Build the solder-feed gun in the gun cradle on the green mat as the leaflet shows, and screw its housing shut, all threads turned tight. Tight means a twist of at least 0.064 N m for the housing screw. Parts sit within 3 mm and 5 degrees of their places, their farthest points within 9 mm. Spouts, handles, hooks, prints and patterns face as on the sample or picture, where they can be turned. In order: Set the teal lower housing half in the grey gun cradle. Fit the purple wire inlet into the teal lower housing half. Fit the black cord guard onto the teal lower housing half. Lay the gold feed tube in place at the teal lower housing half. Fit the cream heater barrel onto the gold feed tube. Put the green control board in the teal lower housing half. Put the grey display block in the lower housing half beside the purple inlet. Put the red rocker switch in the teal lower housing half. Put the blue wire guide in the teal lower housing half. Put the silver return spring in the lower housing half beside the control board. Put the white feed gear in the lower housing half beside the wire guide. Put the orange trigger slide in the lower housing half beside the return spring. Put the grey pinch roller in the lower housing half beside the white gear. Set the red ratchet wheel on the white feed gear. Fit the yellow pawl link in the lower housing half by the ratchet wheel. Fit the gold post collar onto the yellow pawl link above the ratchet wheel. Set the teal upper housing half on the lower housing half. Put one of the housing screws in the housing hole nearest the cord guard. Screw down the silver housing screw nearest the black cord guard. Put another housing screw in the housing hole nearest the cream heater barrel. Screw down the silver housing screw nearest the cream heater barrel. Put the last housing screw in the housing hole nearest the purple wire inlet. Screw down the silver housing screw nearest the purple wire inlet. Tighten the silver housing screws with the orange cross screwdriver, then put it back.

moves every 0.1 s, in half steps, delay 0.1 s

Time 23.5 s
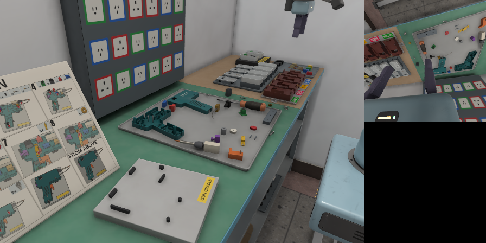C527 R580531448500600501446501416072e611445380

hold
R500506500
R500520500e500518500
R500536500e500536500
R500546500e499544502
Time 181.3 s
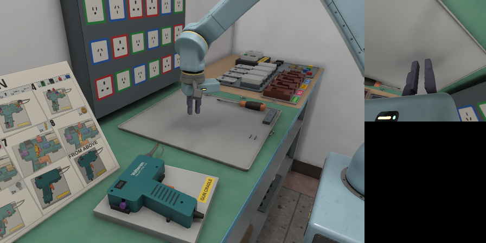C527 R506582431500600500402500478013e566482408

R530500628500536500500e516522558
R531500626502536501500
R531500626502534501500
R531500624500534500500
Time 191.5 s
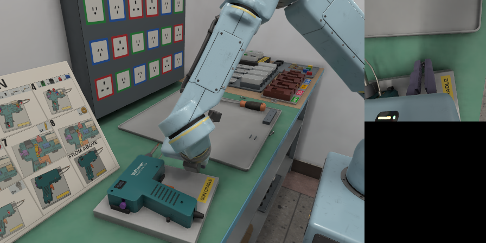C527 R508597375519582555594501466007e542494380

R500500500
hold
hold
R499500496
R496500491
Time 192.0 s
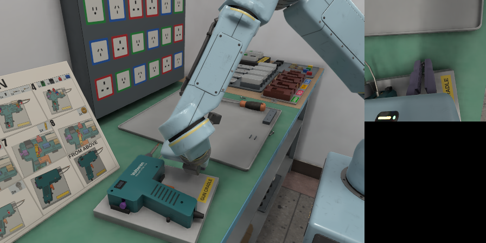C527 R508597375519582554594501466007e541494380

R497496489495500503500
R496494491488500505500
R497492489475500510500
R497492489463500513500
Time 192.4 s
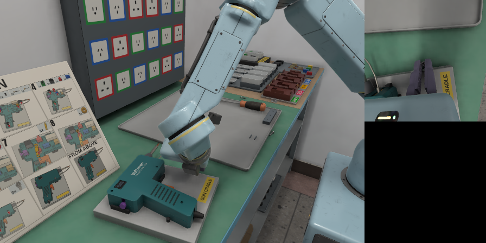C527 R507596373516587546594501465007e544492383

R497492489456500517500
R497494489452500518500
R496494491452500518500
R497494495459500516500e538498576
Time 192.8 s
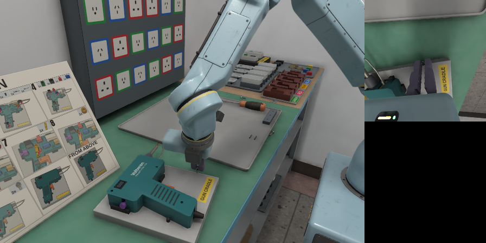C527 R507595371506598519594501466007e553488398

R499490498473500509500
R499488498484500504500
R501476498493498502500
R501462498498490501500
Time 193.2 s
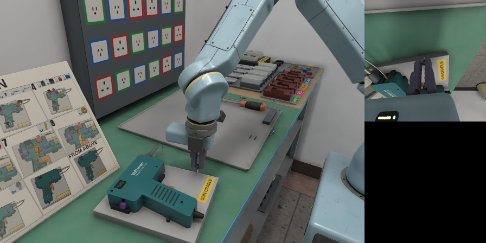C527 R506592370500600501594501466007e558487406

R498450493500462500500
R493448486500430500500
R491462473500412500500
R486478459500404500500
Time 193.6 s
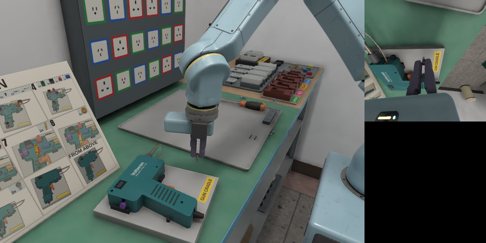C527 R506582368499600501600501501007e561485407

R482494452501404498500
R482500452500404500500e463530500
R484502450500404500500e463532499
R484502450500402500500
